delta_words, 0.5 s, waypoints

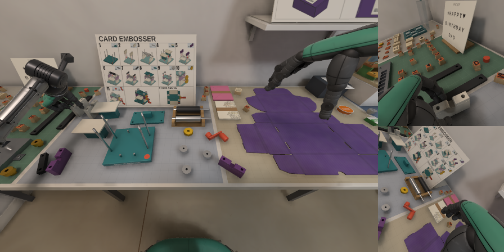R 227 155 230, 0 100 0, -49 0 87, 96, tips 15 -12 123, 21 106 124, 4 106 125, -13 107 122, -28 104 102. L -490 337 437, 4 94 33, 100 -1 -9, 30, tips 15 -25 124, 24 -69 125, 6 -69 125, -10 -40 66, -21 -39 60. Base. Head 0 32. Camera 383, 0 73 69, 100 0 0

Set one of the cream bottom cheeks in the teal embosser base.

R right 0t500500500 L left 1 up 1 near 1 close 6t500495500i500505500m500505500r500500500l500500499 B500500500 E501500
